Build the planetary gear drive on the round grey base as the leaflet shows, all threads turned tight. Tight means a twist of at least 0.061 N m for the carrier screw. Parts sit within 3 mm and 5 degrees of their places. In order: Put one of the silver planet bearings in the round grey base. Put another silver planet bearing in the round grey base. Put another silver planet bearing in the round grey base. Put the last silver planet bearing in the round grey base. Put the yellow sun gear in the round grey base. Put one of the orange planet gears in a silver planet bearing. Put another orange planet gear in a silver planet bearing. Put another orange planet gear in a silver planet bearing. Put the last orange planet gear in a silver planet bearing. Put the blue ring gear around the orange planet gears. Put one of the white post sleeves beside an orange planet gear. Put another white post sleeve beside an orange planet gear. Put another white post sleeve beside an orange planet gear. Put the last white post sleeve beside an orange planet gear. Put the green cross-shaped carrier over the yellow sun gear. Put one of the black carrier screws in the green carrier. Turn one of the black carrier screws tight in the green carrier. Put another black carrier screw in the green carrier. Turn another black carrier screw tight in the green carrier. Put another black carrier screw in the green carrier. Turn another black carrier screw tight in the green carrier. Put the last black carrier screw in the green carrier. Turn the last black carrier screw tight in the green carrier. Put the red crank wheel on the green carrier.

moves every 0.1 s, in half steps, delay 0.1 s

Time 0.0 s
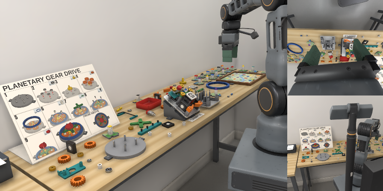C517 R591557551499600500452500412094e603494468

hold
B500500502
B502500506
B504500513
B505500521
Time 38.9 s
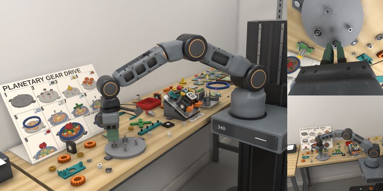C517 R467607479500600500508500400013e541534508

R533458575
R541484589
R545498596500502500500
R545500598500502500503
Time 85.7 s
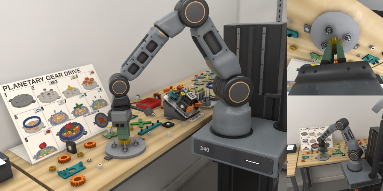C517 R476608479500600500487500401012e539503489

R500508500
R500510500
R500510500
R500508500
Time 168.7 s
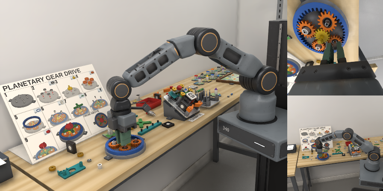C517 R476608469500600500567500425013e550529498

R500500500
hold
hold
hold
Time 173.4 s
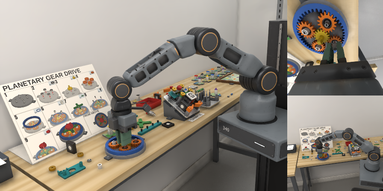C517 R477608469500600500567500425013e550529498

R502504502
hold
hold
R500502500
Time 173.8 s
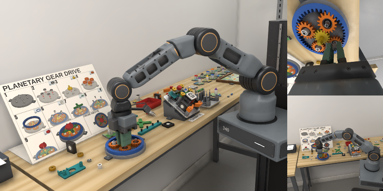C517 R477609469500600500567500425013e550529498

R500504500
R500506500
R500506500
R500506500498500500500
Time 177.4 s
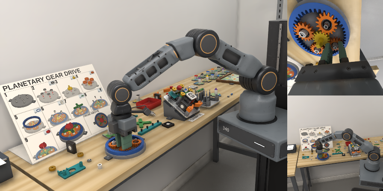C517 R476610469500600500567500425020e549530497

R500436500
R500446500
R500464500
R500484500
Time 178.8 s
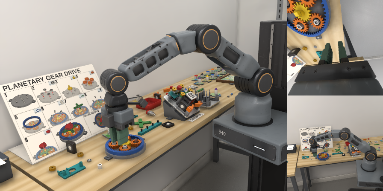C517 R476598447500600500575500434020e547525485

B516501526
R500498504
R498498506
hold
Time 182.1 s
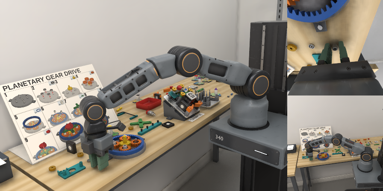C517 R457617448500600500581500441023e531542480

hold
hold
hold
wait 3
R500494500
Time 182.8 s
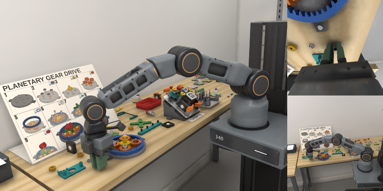C517 R457617448500600500581500441013e531542480

R500488500
R500476500
R502464500
R506440506
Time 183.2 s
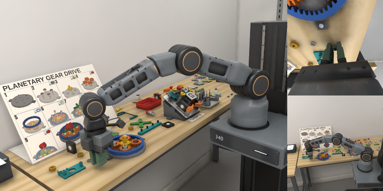C517 R457613448500600500581500441013e531541481

R514424516
R532432536
R549452553
R559474565
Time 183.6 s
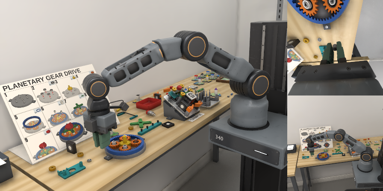C517 R462600454499600500581500441013e536530484

R563492567500500498500
R565500569
R565500569
R561500565
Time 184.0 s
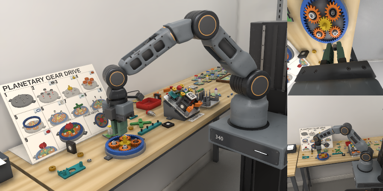C517 R476598469500600500580500441013e547514492

R555504557
R536512540
R516518520
R504514506
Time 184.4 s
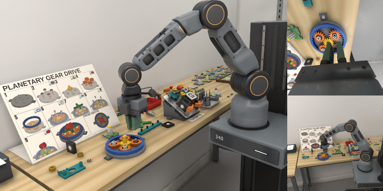C517 R486599480500600500580500441013e556507498

hold
hold
hold
R500512500
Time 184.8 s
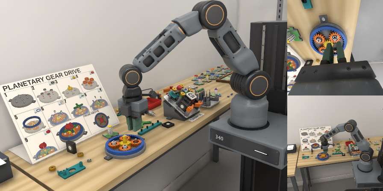C517 R486601480500600500580500441013e555507498

R500522502
R500528502
R500526502
hold
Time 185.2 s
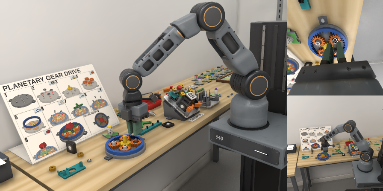C517 R486605480500600500580500441013e554508498

R500504500
hold
hold
hold
R500504500
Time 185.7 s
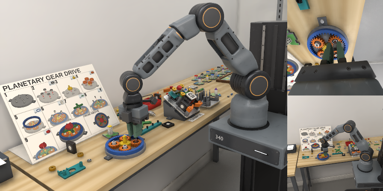C517 R486606480500600500580500441013e553509497

R500508500
R500512500
R500512500
R500512500
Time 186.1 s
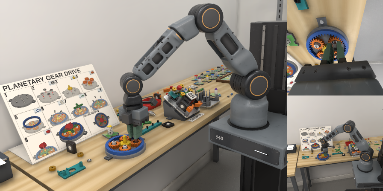C517 R486608480500600500580500441013e552509497

R500510500
R500510500
R500510500
R500512500
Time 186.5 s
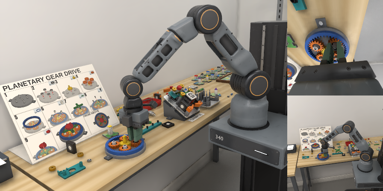C517 R486611480500600500580500441013e551510497

R500510500
R500506500
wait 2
R500500500500500500510
R500500500500500500507
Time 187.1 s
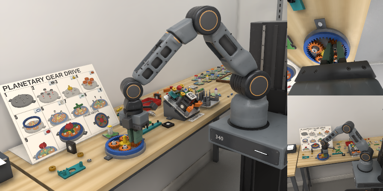C517 R486612480500600500580500441013e550511497

hold
hold
hold
hold
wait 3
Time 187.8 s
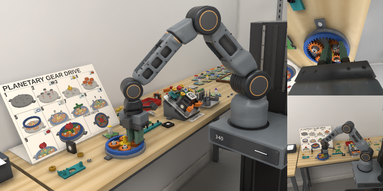C517 R486612480500600500580500441023e550511497

hold
hold
hold
R500494500
R500484500
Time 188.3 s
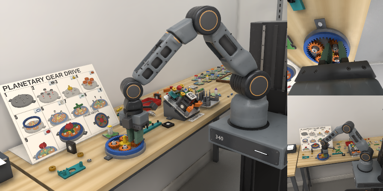C517 R486612480500600500580500441020e550511497

R500468500
R500454504500502500500
R498448524500516500500
R495454548500530500503
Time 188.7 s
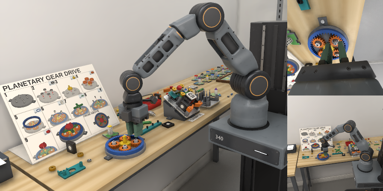C517 R486605481500600500579500439020e553508498

R493472570500536500500
R493490582500536500505
R491500588500536500500
R491500588500536500500
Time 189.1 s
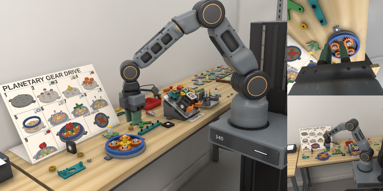C517 R485599497500600500560500420025e556506503

R491500588500536500500
R491502588502536500500
R491502588502536500500
R493500586500536500503
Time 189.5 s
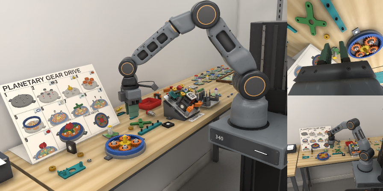C517 R483600516500600500536500407025e555506511

R493504584500536500500
R493510576502532500500
R495520548502522500500
R498524520500514500503
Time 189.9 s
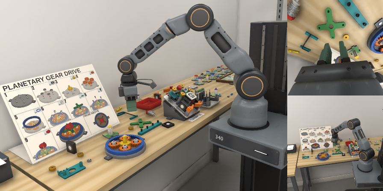C517 R481601533500600500512500401027e552509518

R500516506
R500506502
hold
hold
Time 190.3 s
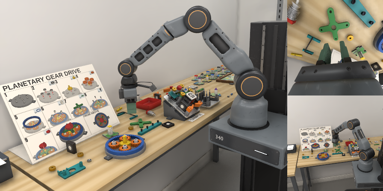C517 R481604535500600500508500400028e551510519

hold
hold
R500512498
R500528498
R500546498
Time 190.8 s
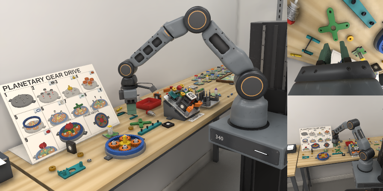C517 R481606534500600500508500400028e550511519

R500552498
R502536498
hold
R500500500
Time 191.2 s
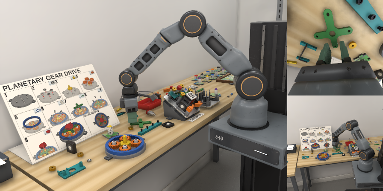C517 R481614534500600500508500400028e546514520

hold
hold
R500506500
R500512500
R500514500
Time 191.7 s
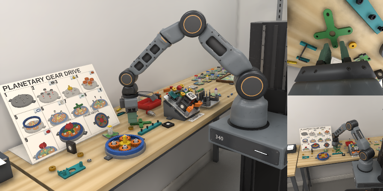C517 R481615534500600500508500400028e546514520

R502514500
R502512500
R500510500
hold
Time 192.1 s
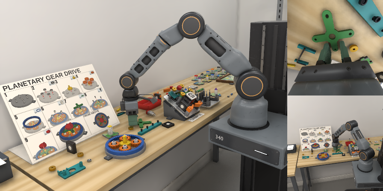C517 R481618534500600500508500400028e545515520

hold
R500500500500500500480
hold
hold
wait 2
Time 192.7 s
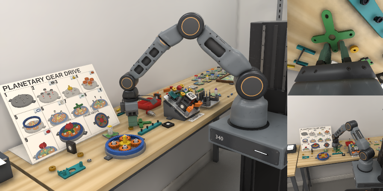C517 R481619534500600500508500400026e544516520

hold
hold
hold
R500494500
R500486500
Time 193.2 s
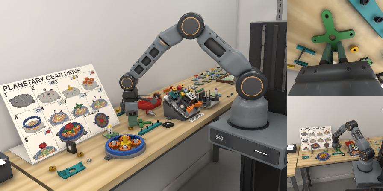C517 R481619534500600500508500400016e544516520

R500476500
R500464498
R496438488
R494422474
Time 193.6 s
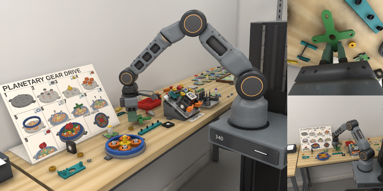C517 R481612534500600500508500400016e547513520

R487432448
R479456424
R475478408
R477494402
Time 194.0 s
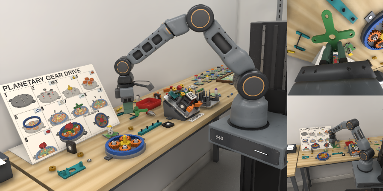C517 R477599521500600500508500400016e551509514

R477500400
R475502402500502502500
R475502402
R477500402
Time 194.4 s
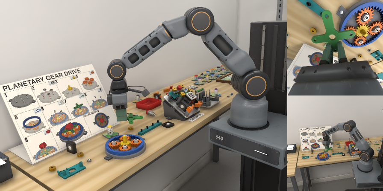C517 R472599499500600500507500400016e548511506

R477506406
R479512418
R487520448
R496524476
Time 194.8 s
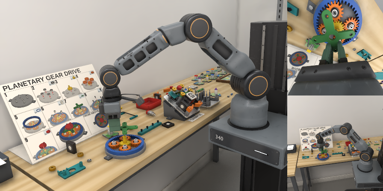C517 R468601480500600500507500400016e543516498

R498518494
hold
hold
hold
hold
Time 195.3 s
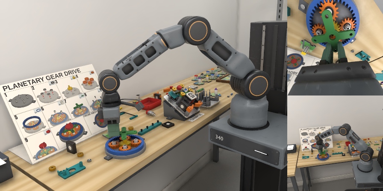C517 R467604479500600500507500400016e542518496

hold
R500502500
R500506500
R500510500
R500510500
R500510500
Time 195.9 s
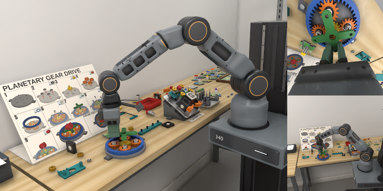C517 R467605479500600500507500400016e541519496

R502510500
R502510500
R500510500
R498510500
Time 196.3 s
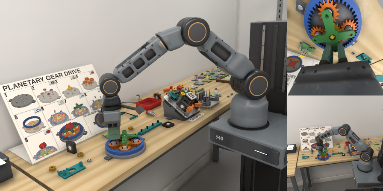C517 R468607479500600500507500400016e541519496

R500510500
R500510500
R500510500
hold
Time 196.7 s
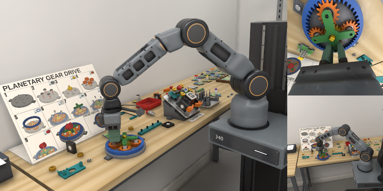C517 R467609479500600500507500400016e540520496

R500502500
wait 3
R500500500500500500510
R500500500500500500507
hold
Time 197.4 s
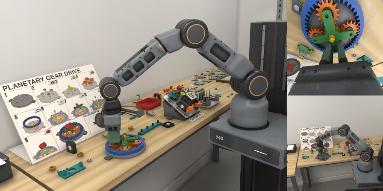C517 R467610479500600500507500400016e540521496

hold
hold
hold
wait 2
R500496500
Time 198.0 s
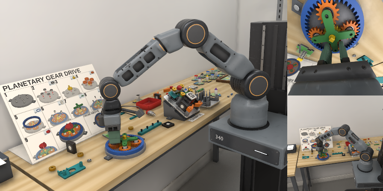C517 R467610479500600500507500400023e540521496

R500488500
R500478500
R502468502500496500500
R508458510500486500500
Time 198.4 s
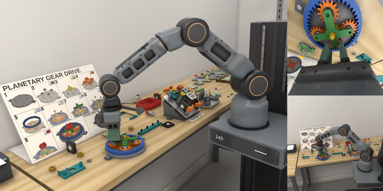C517 R467607479500600500507500400023e541520496

R518456524500474500497
R528470538500468500500
R537490550500466500500
R541498554500466500500
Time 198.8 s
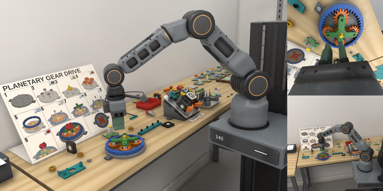C517 R472599485500600500527500404020e546514499

R543500554502466498496
R541500554502466498500
R541500554500468500500
R541498554500468500500
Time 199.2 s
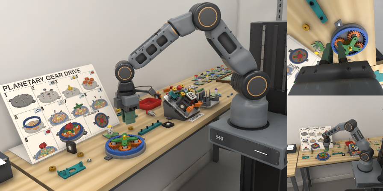C517 R481600497500600500551500414016e553508504

R541502554500466498500
R534516546500466498500
R528528538500470500500
R516530522502480500500
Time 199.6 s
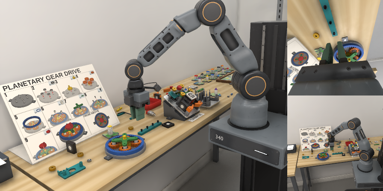C517 R489602507500600499570500429016e558504508

R506524508502488500500
R500514500
R500506500
hold
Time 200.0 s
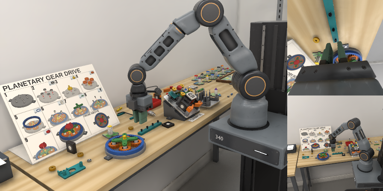C517 R491606509500600500576500435016e557505509

R500500500
R500502500
R502516500
R502530498
R502536498
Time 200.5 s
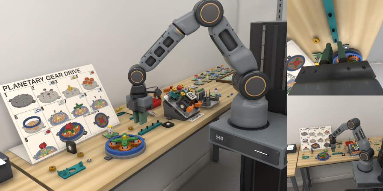C517 R491608509500600500576500435016e556505509

R502534500
R502524500
R500510500
R500502500
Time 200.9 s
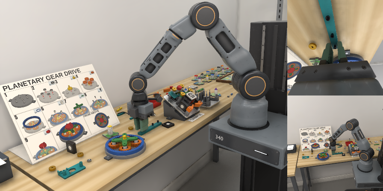C517 R491615509500600500576500435016e553508509

hold
R500500500500500500484
hold
hold
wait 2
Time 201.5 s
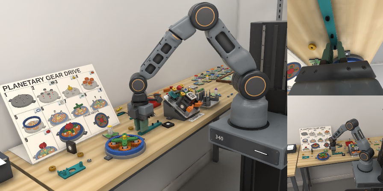C517 R491615509500600500576500435011e553508509

hold
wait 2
R500494500
R500488500
R500476500
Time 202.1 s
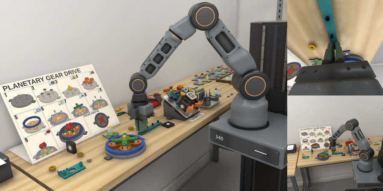C517 R491615509500600500576500435007e553508509

R498464500500498500500
R494448494500484500500
R490438488500470500500
R478440472500466500500
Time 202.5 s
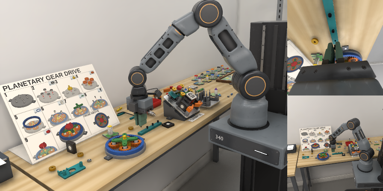C517 R491607509500600500579500438007e557505509

R466454458500464498500
R457474448500462498500
R453490444498464500500
R453498442498464500500
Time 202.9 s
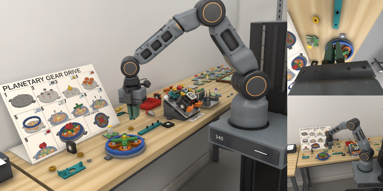C517 R484597501500600501593500462007e557505506

R453500440500464500500
R451502441500464502500
R451504443500464502500
R457516448500464500500
